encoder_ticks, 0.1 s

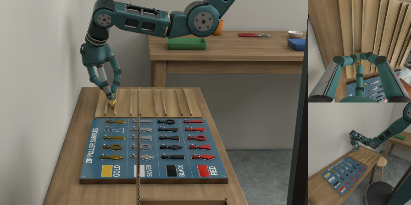R joints -3 29 72 -23 -82 -154, 535 -26 851, -29 -8 -95, -85 48 22, 19, tips 0 -7 151, 8 5 152, -32 18 154. Torso joints 716. Base. Camera 461 1393 1302, -4 -94 -33, -100 4 2
2013,2383,2863,1791,1111,297,19,0,-7,151,8,5,152,-32,18,154,716,0,0,2048

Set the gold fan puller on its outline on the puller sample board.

2013,2383,2863,1791,1111,297,26,0,-7,152,6,3,151,-46,26,153,716,0,0,2048
